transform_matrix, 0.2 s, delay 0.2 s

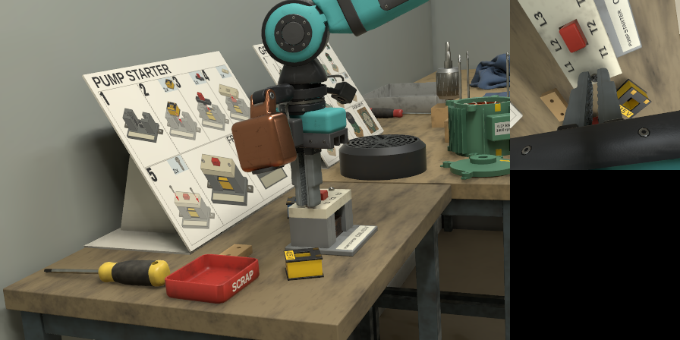R 710 45 839, 0 0 -100, -91 41 0, 7. Camera 544 1021 1090, 23 -95 -21, -97 -22 -9
matrix: -0.408 -0.913 0.005 0.710 -0.913 0.408 -0.001 0.045 -0.001 -0.005 -1.000 0.839; gripper: 0.007

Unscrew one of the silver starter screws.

matrix: 0.550 -0.835 -0.005 0.710 -0.835 -0.550 0.002 0.046 -0.005 0.003 -1.000 0.838; gripper: 0.000
